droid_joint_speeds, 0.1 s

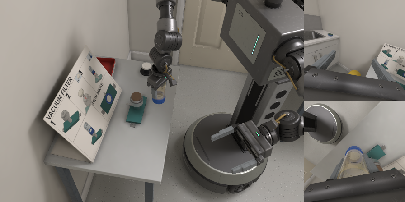R joints 112 -5 -123 90 -55 22 -115, 508 2 131, 0 0 -100, 85 53 0, 54. L joints -7 69 43 142 -61 -35 -72, 486 475 364, 98 2 -18, 1 -100 -7, 110. Torso joints 714. Base. Camera 846 814 1133, -22 -60 -77, -94 33 2

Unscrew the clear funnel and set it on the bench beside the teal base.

[-0.30, -0.01, -0.01, -0.11, -0.04, -0.23, 0.58, 0.60, 0.00, 0.00, 0.00, 0.00, 0.00, 0.00, 0.00, 0.00, 0.000, 0.000, 0.000, 0.00]
